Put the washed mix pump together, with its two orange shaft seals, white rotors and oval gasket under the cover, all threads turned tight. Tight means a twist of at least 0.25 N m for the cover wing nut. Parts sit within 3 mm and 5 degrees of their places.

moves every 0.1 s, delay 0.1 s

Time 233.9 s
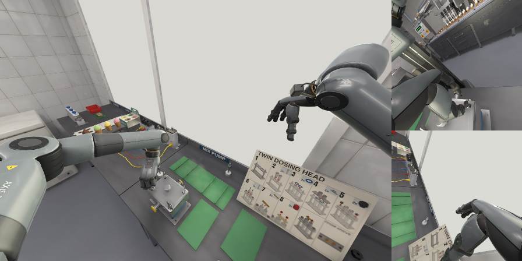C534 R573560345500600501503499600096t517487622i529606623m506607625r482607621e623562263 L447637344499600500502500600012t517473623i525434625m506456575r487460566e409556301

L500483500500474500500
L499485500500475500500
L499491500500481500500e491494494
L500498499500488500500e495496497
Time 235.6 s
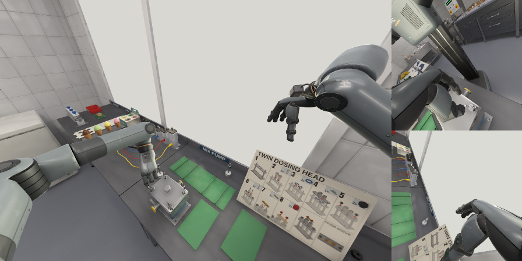C534 R573560345500600500503500600096t517487622i529606623m506607625r482607621e623562263 L447631344499600500459500591012t517473623i525434625m506456575r487460566e400568293

Le504529494
Le505526495
L499501499
hold
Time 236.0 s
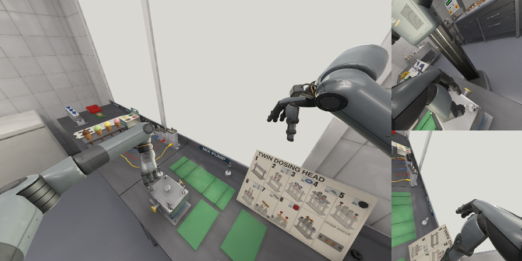C534 R573560345500600500503500600096t517487622i529606623m506607625r482607621e623562263 L447631344500600500459500591012t517473623i525434625m506456575r487460566e401579290

hold
hold
R500499500 L500499500
R500495500e500495500 L500495500e501497500
R500488500e500488500 L500488500e501490500
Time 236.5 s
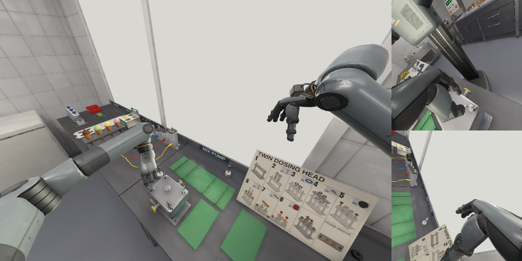C534 R573560345500600500503499600096t517487622i529606623m506607625r482607621e623562263 L447631344499600500459499591012t517473623i525434625m506456575r487460566e401580290

R500481499e500482500 L500481499e501483500
R500475499e500477501 L500475499e500478500
R500472499e499475502 L500472500e500476501
R500476500e500478501 L500476500e500478501
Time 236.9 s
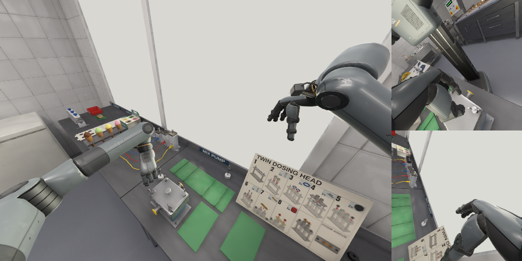C534 R573559345500600501503499600096t517487622i529606623m506607625r482607621e623562264 L447630344499600500459500591012t517473623i525434625m506456575r487460566e401581290

R500480500e500480500 L500479500e500479500
R500480500e500479500 L500480500e500479500
R500479500e500479500 L500479500e500479500
R500479500e500479500 L500480500e500479500
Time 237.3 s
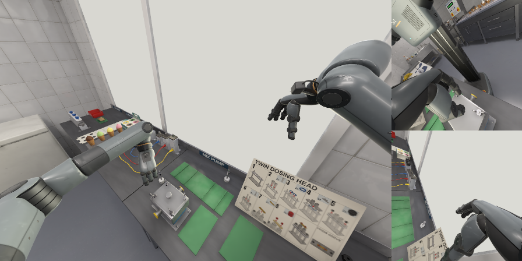C534 R573559345500600500503500600096t517487622i529606623m506607625r482607621e623562264 L447629344499600500459499591012t517473623i525434625m506456575r487460566e401580290

R500480499e500480500 L500480499e500480500
R500481499e500480499 L500481500e500480500
R499485500e501482498 L500484500e501482500
R500491500e501487498 L500491500e501487500
